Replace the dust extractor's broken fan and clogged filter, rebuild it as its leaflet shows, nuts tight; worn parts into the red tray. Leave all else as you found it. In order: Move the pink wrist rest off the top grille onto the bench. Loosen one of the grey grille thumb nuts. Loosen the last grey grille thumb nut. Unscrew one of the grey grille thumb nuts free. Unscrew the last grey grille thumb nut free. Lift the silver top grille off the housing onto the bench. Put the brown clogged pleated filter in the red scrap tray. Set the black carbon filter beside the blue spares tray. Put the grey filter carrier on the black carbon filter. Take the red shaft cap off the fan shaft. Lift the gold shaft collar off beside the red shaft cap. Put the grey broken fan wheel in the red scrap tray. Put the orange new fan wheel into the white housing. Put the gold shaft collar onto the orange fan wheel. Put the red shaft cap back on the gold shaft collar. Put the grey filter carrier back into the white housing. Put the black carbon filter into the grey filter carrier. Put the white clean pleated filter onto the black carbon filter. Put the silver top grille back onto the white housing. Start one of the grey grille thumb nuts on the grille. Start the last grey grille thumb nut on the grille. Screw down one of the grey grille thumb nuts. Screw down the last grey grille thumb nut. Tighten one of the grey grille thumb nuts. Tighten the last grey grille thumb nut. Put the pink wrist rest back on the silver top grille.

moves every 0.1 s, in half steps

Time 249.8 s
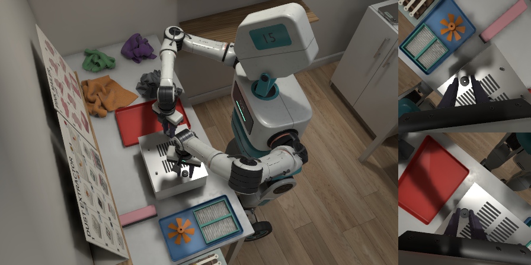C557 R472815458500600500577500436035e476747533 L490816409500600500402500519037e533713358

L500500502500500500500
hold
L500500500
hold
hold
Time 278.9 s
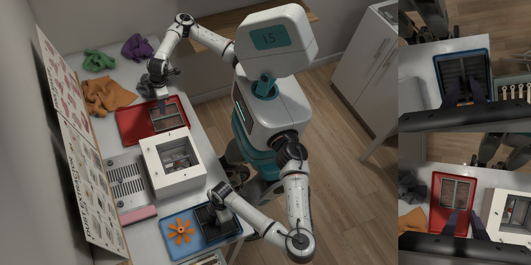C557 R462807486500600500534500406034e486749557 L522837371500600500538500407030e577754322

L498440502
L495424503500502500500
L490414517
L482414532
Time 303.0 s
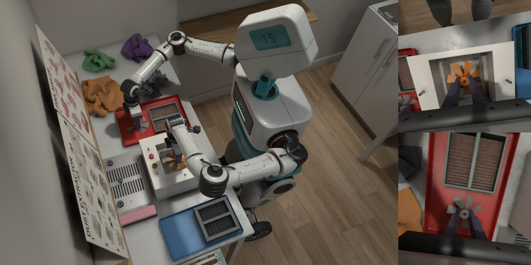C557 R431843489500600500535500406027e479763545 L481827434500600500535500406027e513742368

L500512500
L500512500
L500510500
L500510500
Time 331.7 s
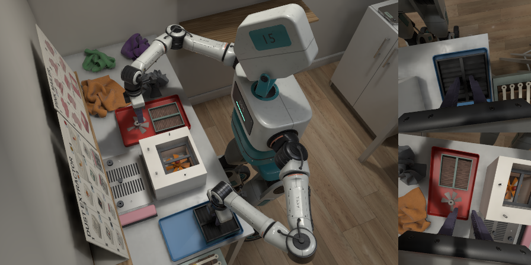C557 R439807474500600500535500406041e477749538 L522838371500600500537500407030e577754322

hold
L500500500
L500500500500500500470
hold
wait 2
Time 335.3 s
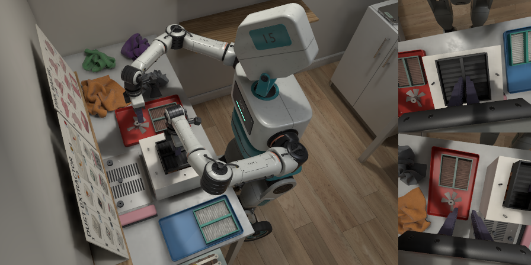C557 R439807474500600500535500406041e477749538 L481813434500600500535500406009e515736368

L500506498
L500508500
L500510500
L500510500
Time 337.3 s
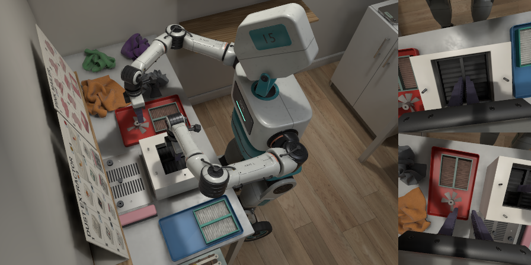C557 R439807474500600500535500406041e477749538 L481825434500600500535500406009e513742368

hold
hold
L500500500500500500500
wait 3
L500500500500500500521
hold
hold
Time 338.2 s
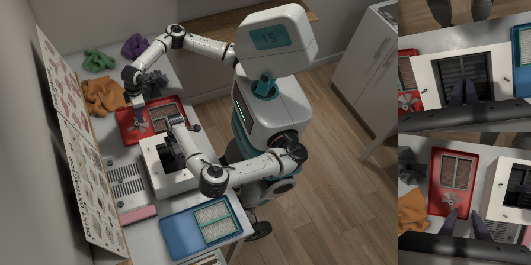C557 R439807474500600500535500406041e477749538 L481825434500600500535500406010e513742368

hold
hold
hold
L500498500
L500486500
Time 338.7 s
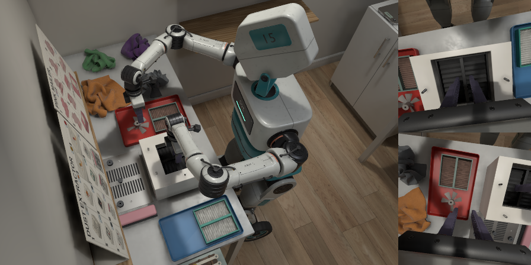C557 R439807474500600500535500406041e477749538 L481824434500600500535500406030e513742368

L500468500
L502446498
L505432493
L522440469
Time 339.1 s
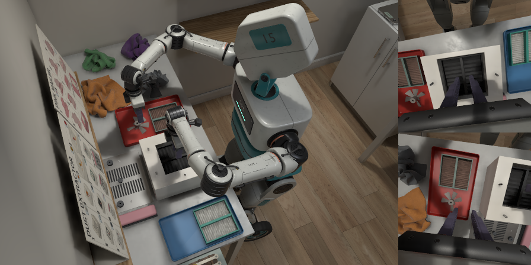C557 R439807474500600500535500406041e477749538 L482812432500600500534500406030e515737366

L541458439
L551478422500498500500
L556494415e561494424
L556502415e567498426
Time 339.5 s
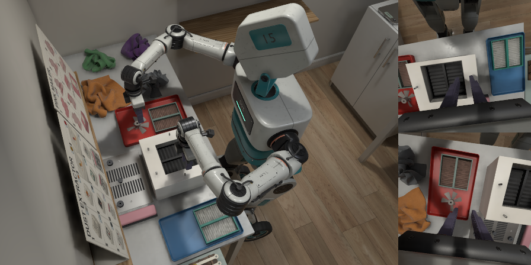C557 R439807474500600500535500406041e477749538 L493808415499600500535501406030e527734350

L556502415498498498500
L556500413
L556500413
L558502413
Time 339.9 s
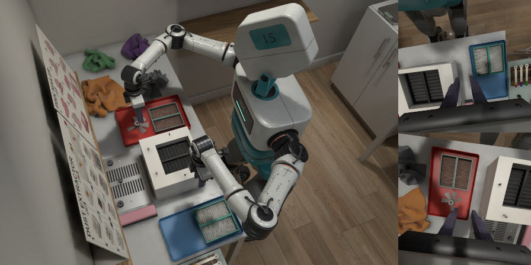C557 R439807474500600500535500406041e477749538 L506808396499600500536501407030e545736334

L558504413
L556514415498498498500e603528456
L552530418e600536465
L544552431e584546475
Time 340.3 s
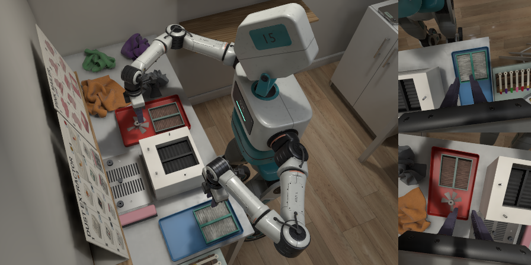C557 R439807474500600500535500406041e477749538 L518813377499600500537500407030e568744324

L536574446e569544483
L523584465e539534493
L513586482e519526495
L505572493e500518498
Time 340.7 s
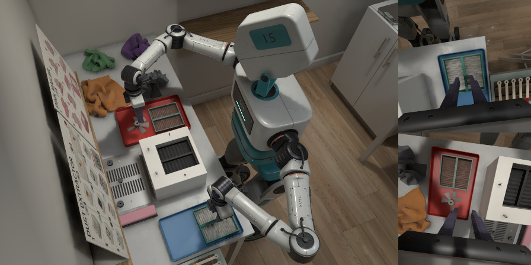C557 R439807474500600500535500406041e477749538 L522831371500600500537500407030e578752322

L500550498
L500526500
hold
hold
hold
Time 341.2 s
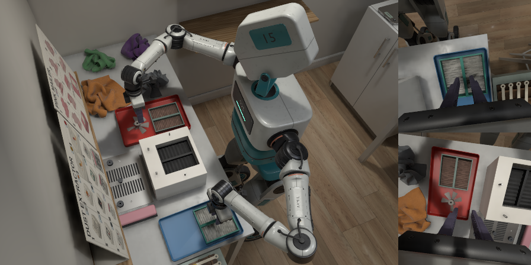C557 R439807474500600500535500406041e477748538 L522836371500600499537500407030e577754322

L500516500
L500534502502498500500
L498538502
L498530500500500500500
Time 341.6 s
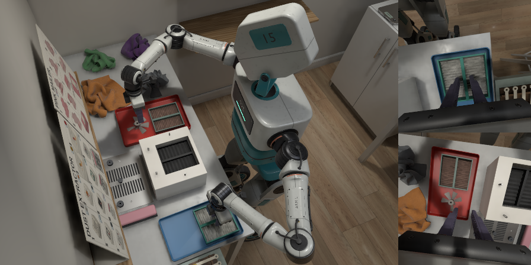C557 R439807474500600500535500406041e477748538 L522842371500600500538500407030e576755322

L500516500
hold
L500500500
L500500500500500500470
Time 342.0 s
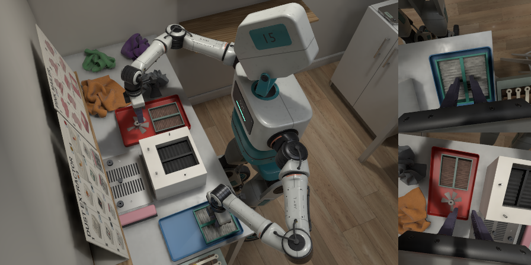C557 R439807474500600500535500406041e477748538 L522844371500600500538500407030e575756322

hold
hold
hold
hold
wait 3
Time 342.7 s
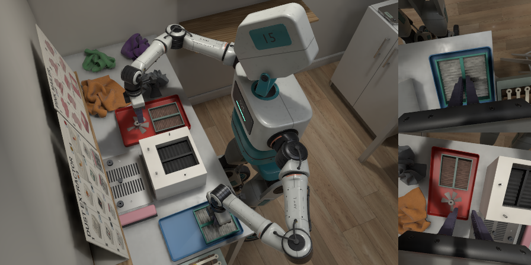C557 R439807474500600500535500406041e477748538 L522844371500600500538500407009e575756322

L500478500
L500454500
L500430500
L500412500
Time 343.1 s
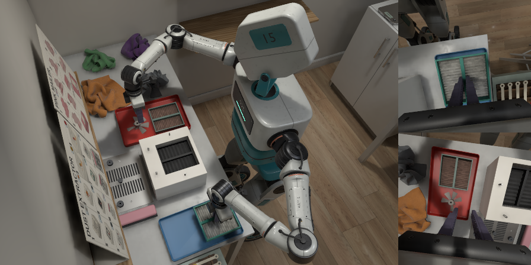C557 R439807474500600500535500406041e477748538 L522832371500600500538500407009e578754322

L495404507
L490404517500502500500e481464505
L477412533e456456508
L467426550e433450515
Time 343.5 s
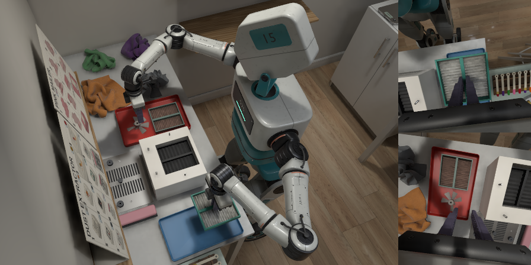C557 R439807474500600500535500406041e477748538 L519812376499600500537500407009e574747322

L457448567500502498500
L447468576
L444486583
L444496585
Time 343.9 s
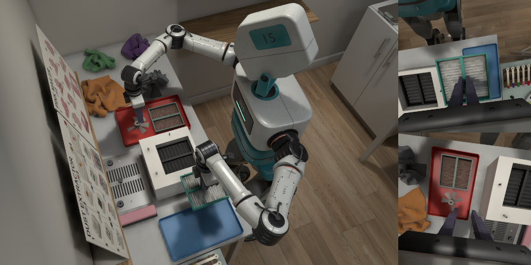C557 R439807474500600500535500406041e477748538 L507805394501600499536499407009e552737330

L444500585e412476556
L444500585e417478563
L442500585502502502500e422484568
L442500583
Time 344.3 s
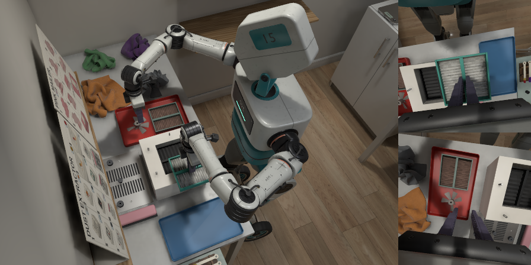C557 R439807474500600500535500406041e477748538 L495806413501600500535499406009e532732345

L442500583
L444502583
L449512574
L457524561
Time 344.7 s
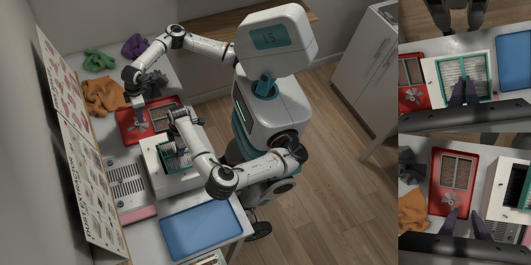C557 R439807474500600500535500406041e477748538 L484807431501600500535499406009e519733362

L473532537
L486536514e490508515
L496522501e497504504
L498506500
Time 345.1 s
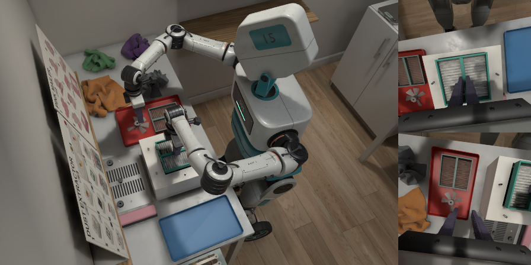C557 R439807474500600500535500406041e477749538 L481813434500600500535500406009e515735368

L500500498500502500500
hold
hold
L500500500
L500504500
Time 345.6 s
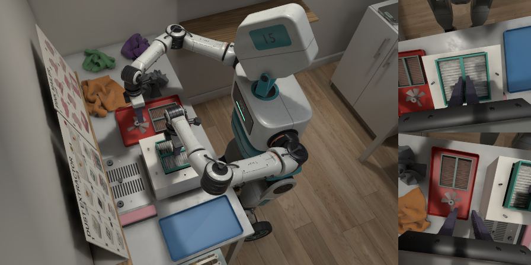C557 R439807474500600500535500406041e477749538 L481813434500600500534500406009e515736367

L500510500
L500512500
L500510500
L500510500
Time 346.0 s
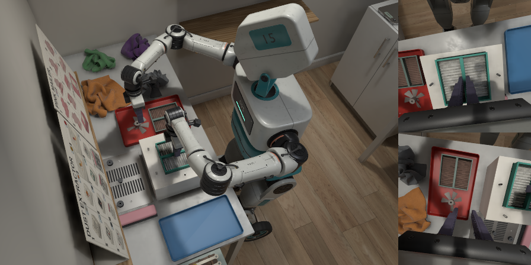C557 R439807474500600500535500406041e477749538 L481816434500600500534500406009e515737367

L500510500
L500510500
L500510500
L500510500
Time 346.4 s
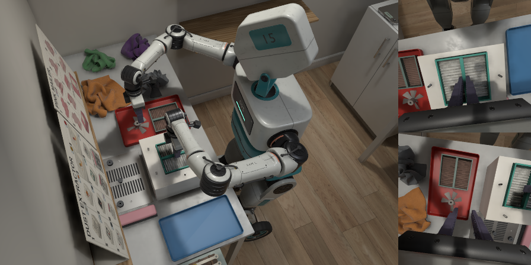C557 R439807474500600500535500406041e477749538 L481818434500600500534500406009e514738367

L500512500
L500512500
L500510500
hold
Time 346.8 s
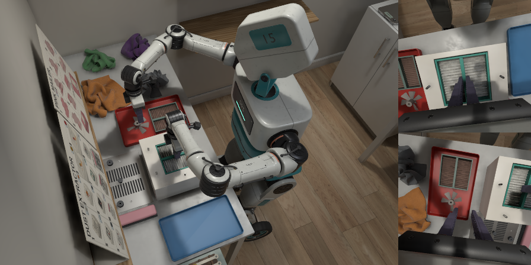C557 R439807474500600500535500406041e477749538 L481820434500600500534500406009e514739367

hold
L500500500
hold
hold
hold
L500500500500500500521
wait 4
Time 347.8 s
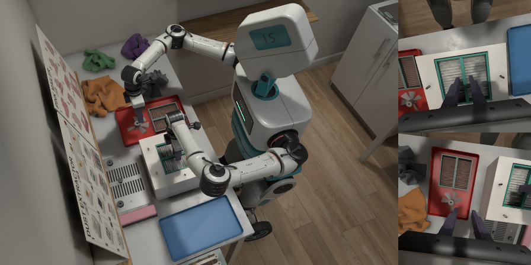C557 R439807474500600500535500406041e477749538 L481820434500600500534500406030e514739367

hold
L500494500
L500478500
R497500492500500502500 L500464500500488500500
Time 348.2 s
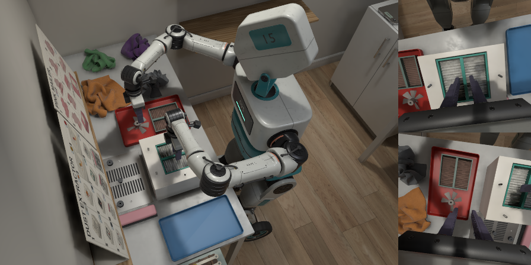C557 R439807474500600500535500406041e477749538 L481817434500600500536500407030e514738367

R490500470497500506500 L500460498500458500500
R483502447497500510500 L501462492500430500503
R474502426496500514500 L502466482500414500500
R470502409494500515500 L506472473500406500500e520466485
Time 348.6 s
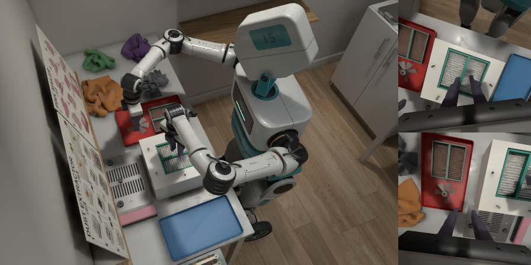C557 R434807460492600497535500406041e475748530 L481809431500600500580500440032e517733366

R467500403494500517500 L507482463500404500500e525468477
R467500403494500517500 L508492455500404500500e528476470
R467500401494500517500 L511498449500404500500e531482466
R467500401491500519500 L510500445500404500500e533482466
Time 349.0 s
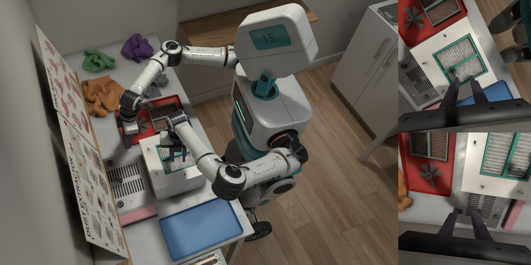C557 R427808439480598493535500406041e474748512 L483807421499600500599501510033e523727359

R467500403491500519500 L510500445500402500500
R467504405493500519500 L510500445500402500504
R466516407493500519500 L512500445500404498500
R472538424494500515500 L511498447500404498505e536484473
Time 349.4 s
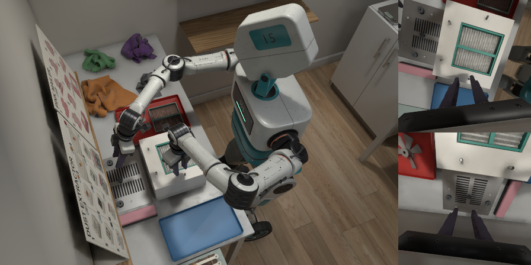C557 R420810418468594488534500406041e477750494 L486807408500600500566500576034e531724352

R485568460 L509500447500404500500e538482475
R494590487497500504500 L510500445498404500500e537484477
R496596497 L509500447498404500500e536486477
R498584500 L509500447500404500500e535488479
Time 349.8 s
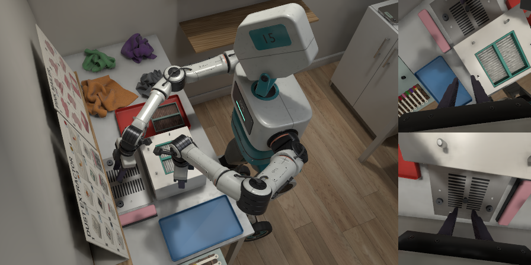C557 R419830414466593488534500406041e478759488 L488807396500600500497500600038e539720346

R500560500 L510500445500404500500
R500538500 L512500445500404500503e536504475
R500516502 L512500445498404500500e534512470
R500504500 L510500445498406498504e530518470
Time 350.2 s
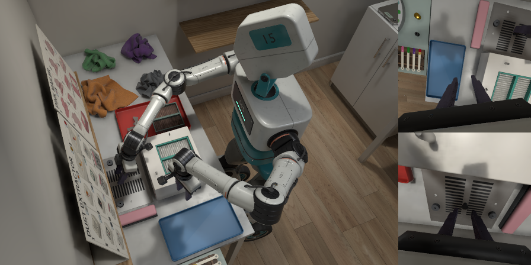C557 R419837415465593487534500406041e478764488 L490807384499600500430499571042e548721340

L509500447500408498500e529528468
L509500453500418500500e528522476
L507500467498440500500e520510487
L505500480498462500500e509510491
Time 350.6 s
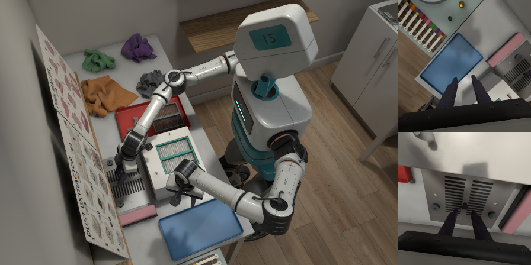C557 R419837414465593487534500406041e478764488 L492807375500600500403500524042e554725335

L501500490498482500500
hold
hold
R500518500
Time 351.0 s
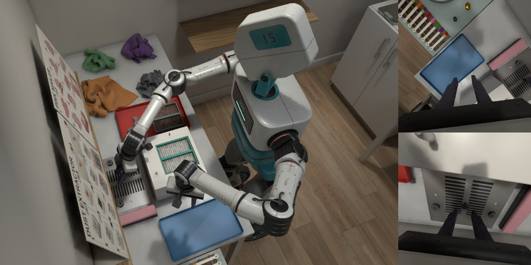C557 R419837414465593487534500406041e478764488 L492807374500600500402500519042e554726334

R500536500
R500538500
R500530502
R500518500
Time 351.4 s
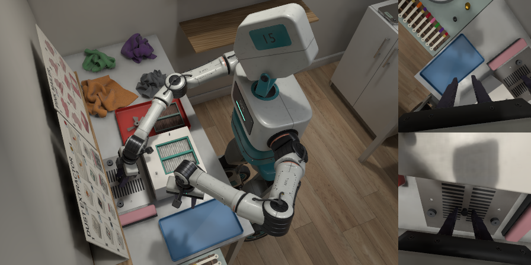C557 R419845415466593487534500406041e479768487 L492807374500600500402500519042e554726334

R500506500
hold
R500500502500502500460
hold
hold
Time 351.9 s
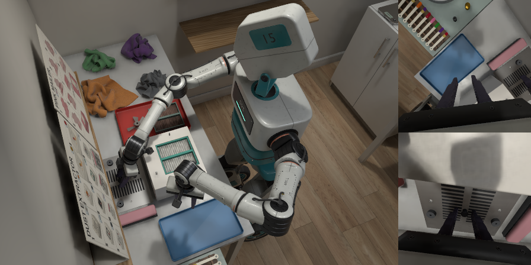C557 R419845415465593487534500406039e480769487 L492807374500600500402500519042e554726334

hold
hold
hold
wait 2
R500476500
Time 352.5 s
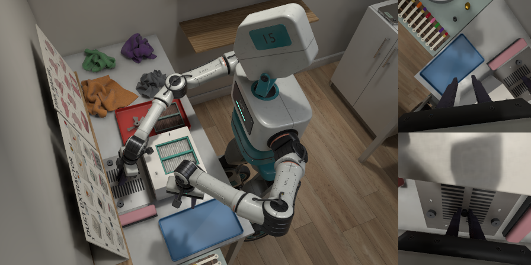C557 R419845415466593488534500406021e480769487 L492807374500600500402500519042e554726334

R500450500
R498420498
R500404498
R502394500
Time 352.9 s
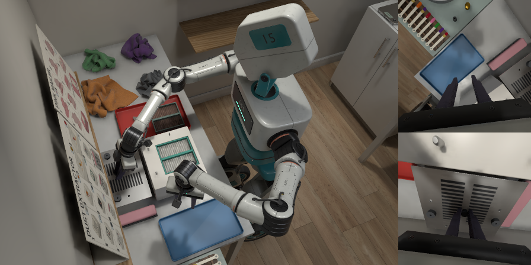C557 R419827415465593488534500406021e478760489 L492807374500600500402500519042e554726334

R502392500
R506394501
R518402504
R550434515
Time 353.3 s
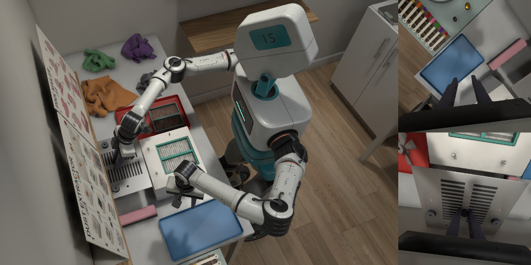C557 R422805415465593488533500406021e478749491 L492807374500600500402500519042e554726334

R581466525500498500500
R597488531
R601496532
R603500530
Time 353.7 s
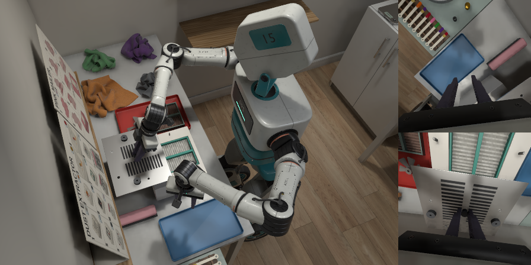C557 R443803422465593487534500406021e475744504 L492807374500600500402500519042e554726334

R601500530
R601500530
R603502530
R599504530
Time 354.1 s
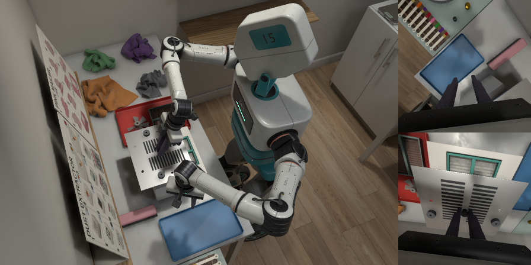C557 R466803429465593487534500406021e475742511 L492807374500600500402500519042e554726334

R585508526
R554522516
R524532505
R508524501 L500500500
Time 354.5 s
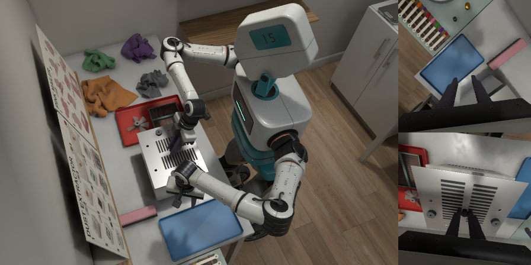C557 R476808432465593487534500406021e475743512 L492807374500600500402500519042e554726334

hold
hold
hold
R500498498
R500502498
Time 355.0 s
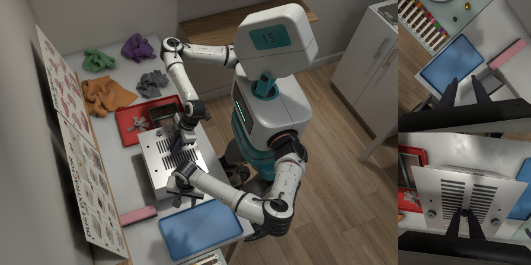C557 R476808432466593487534500406021e475743511 L492807374500600500402500519042e554726334

R500508500
R500510500
R500508500500500502500
R500508500
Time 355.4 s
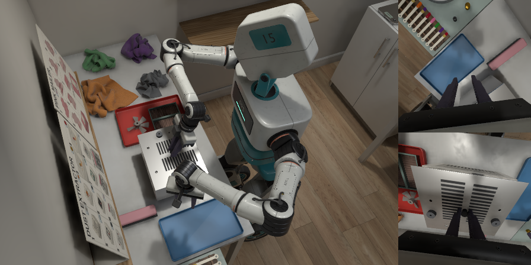C557 R476811432465593487534500406021e474744511 L492807374500600500402500519042e554726334

R500510500
R500510500
R500508500
R500508500
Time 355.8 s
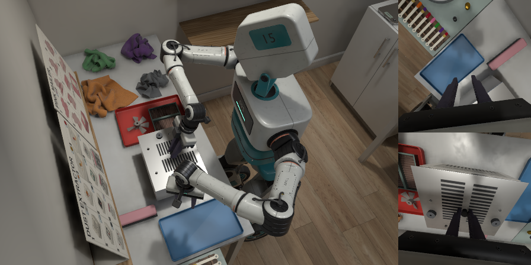C557 R476813432465593487534500406021e474746511 L492807374500600500402500519042e554726334

R500508500
R500508500
R502506500
hold
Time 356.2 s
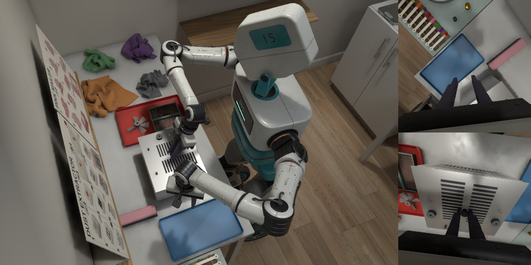C557 R476815432465593487534500406021e474747511 L492807374500600500402500519042e554726334

hold
R500498500500500500500
hold
hold
hold
R500500500500500500519
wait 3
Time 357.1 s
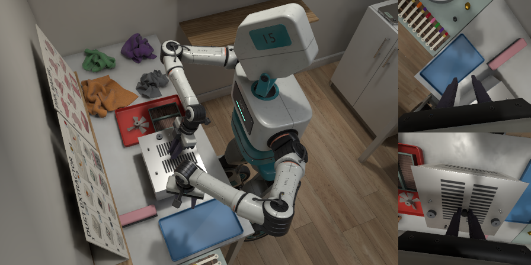C557 R476815432465593487534500406021e474747511 L492807374500600500402500519042e554726334

hold
hold
R500492500
R500472500
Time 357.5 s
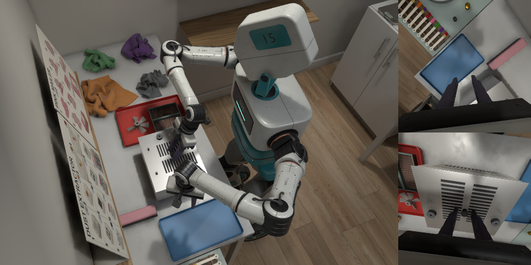C557 R476814432465593487535500406040e474746511 L492807374500600500402500519042e554726334

R497462506503494494500 L497500508
R489468519506480487500 L488500531
R477478537509468479500 L478500556
R464490558514460474500 L469500579
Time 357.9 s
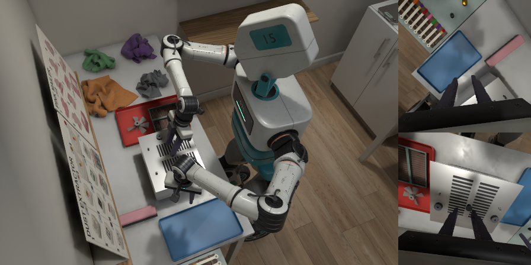C557 R473807436475596487547500412040e474744518 L489807380500600500402500519042e549724337

R457500567518456474503 L463500590
R457504567519456476500 L465502592
R462502559519462482500 L468500584e444486557
R472500545514472488500 L475500563e460490545
